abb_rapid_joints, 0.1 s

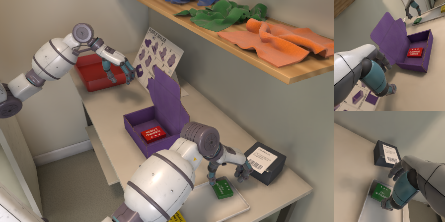R joints 29 21 -16 101 7 -79 30, 712 -248 71, 0 0 -100, 98 -21 0, 73, tips 21 11 153, 30 105 154, 6 105 154. L joints 14 29 14 121 55 -85 -34, 560 351 196, 18 2 -98, -73 67 -12, 50, tips 21 -23 153, 30 -93 154, 6 -93 154. Torso joints 549. Base. Camera 264 -706 779, 36 73 -58, 89 -45 -1
T_ROB_R: MoveAbsJ [28.9,20.9,-15.6,100.9,7.2,-79.0,29.9], vmax, fine, tool0;
T_ROB_R: g_MoveTo 73.3;
T_ROB_R: Set_thumb [21.1,10.8,153.2];
T_ROB_R: Set_index [30.0,104.6,154.3];
T_ROB_R: Set_middle [6.3,104.5,154.4];
T_ROB_L: MoveAbsJ [14.0,29.2,13.8,120.7,54.6,-85.3,-34.1], vmax, fine, tool0;
T_ROB_L: g_MoveTo 50.2;
T_ROB_L: Set_thumb [20.9,-22.7,152.9];
T_ROB_L: Set_index [30.0,-93.1,154.5];
T_ROB_L: Set_middle [5.9,-93.4,154.2];
Set_torso [549.0];
Set_base [0.0,0.0,0.0];

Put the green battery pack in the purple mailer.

T_ROB_R: MoveAbsJ [27.9,20.4,-15.9,98.8,6.4,-76.1,30.2], vmax, fine, tool0;
T_ROB_R: g_MoveTo 72.8;
T_ROB_R: Set_thumb [21.0,11.0,153.2];
T_ROB_R: Set_index [30.0,104.2,154.3];
T_ROB_R: Set_middle [6.3,104.7,154.4];
T_ROB_L: Set_thumb [20.9,-21.7,153.4];
T_ROB_L: Set_index [30.3,-92.3,154.5];
